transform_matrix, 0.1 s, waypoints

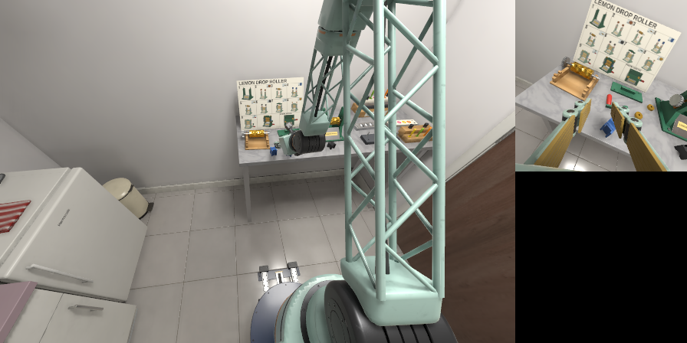R 784 -26 106, 76 4 -65, 21 -96 18, 52. Base. Camera 57 200 741, 64 -8 -76, -12 -99 0
matrix: 0.616 0.208 0.760 0.784 0.273 -0.961 0.042 -0.026 0.739 0.182 -0.649 0.106; gripper: 0.052
base: 0.000 0.000 0.000

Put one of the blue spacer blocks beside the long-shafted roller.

matrix: 0.591 0.153 0.792 0.775 0.103 -0.988 0.115 0.009 0.800 0.014 -0.600 0.088
